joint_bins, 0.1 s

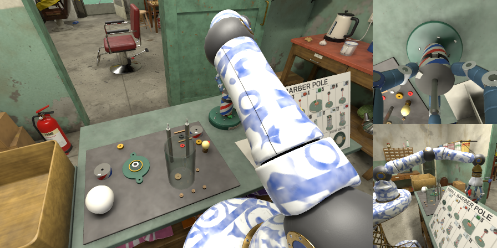R joints 15 68 -55 55 51 77 100, 554 -373 160, 0 -1 -100, -93 -36 0, 51, tips 0 -34 146, 29 17 146, -29 16 146. Torso joints 591. Base. Camera 101 181 589, 61 -44 -66, -59 -80 -1

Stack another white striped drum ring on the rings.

128 129 129 127 128 127 128 65 128 128 128 128 128 128 128 128 128 128 128 128 128
